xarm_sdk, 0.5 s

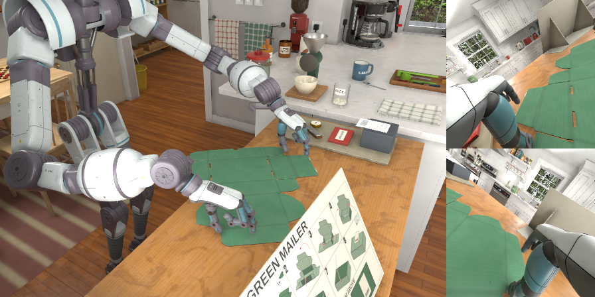R 810 -303 33, 26 5 -97, 94 20 26, 52, tips 22 8 152, 22 107 155, 8 55 93. L 824 170 34, 26 -9 -96, -92 29 -27, 52, tips 22 -8 153, 22 -107 154, 9 -54 93. Base. Camera 1133 -930 725, -42 74 -52, 87 48 -2
right.set_servo_cartesian([809.9, -303.0, 32.8, 164.8, 0.1, 102.1])
right.set_gripper_position(373)
right.move_thumb(21.5, 8.1, 152.3)
right.move_index(21.5, 106.9, 154.9)
right.move_middle(8.5, 54.5, 93.2)
left.set_servo_cartesian([824.2, 169.5, 33.7, -164.2, -0.2, -107.8])
left.set_gripper_position(372)
left.move_thumb(21.8, -8.2, 152.5)
left.move_index(21.7, -107.0, 154.3)
left.move_middle(8.5, -54.4, 93.0)
base.move(0.0, 0.0, 0.0)

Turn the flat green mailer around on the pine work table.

right.set_servo_cartesian([883.0, -277.0, 31.8, 160.3, 0.2, 102.1])
right.set_gripper_position(355)
right.move_thumb(20.4, 10.1, 153.3)
right.move_index(21.8, 107.5, 154.9)
right.move_middle(8.5, 54.6, 93.3)
left.set_servo_cartesian([733.4, 174.1, 31.5, -165.1, -0.2, -107.8])
left.set_gripper_position(378)
left.move_thumb(22.5, -6.8, 153.4)
left.move_index(21.7, -107.1, 154.3)
left.move_middle(8.6, -54.7, 93.4)
